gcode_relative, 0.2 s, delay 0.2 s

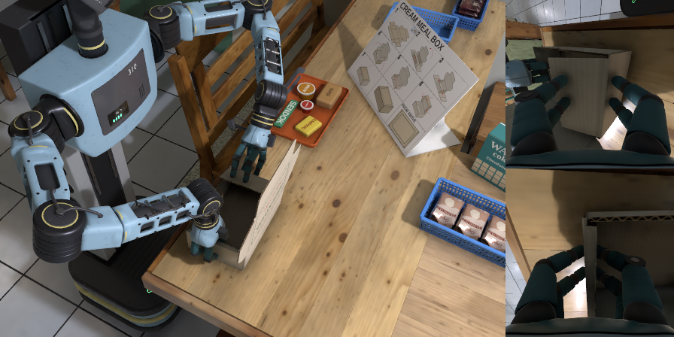R 441 -146 32, 1 3 -100, -4 100 3, 3, tips 19 -10 128, 19 9 128, -19 9 128, -19 -10 128. L 420 69 94, 1 -65 -76, -4 76 -65, 60, tips 19 38 131, 19 -38 131, -19 -38 131, -19 38 131. Base. Camera 850 -695 1139, -30 57 -76, 88 48 1

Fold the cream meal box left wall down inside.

T1 G91 G1 X0.0 Y0.0 Z0.0 A0.0 B0.0 C0.0 S0.0
T2 G91 G1 X0.0 Y-2.4 Z-7.0 A11.7 B0.6 C-0.1 S60.0
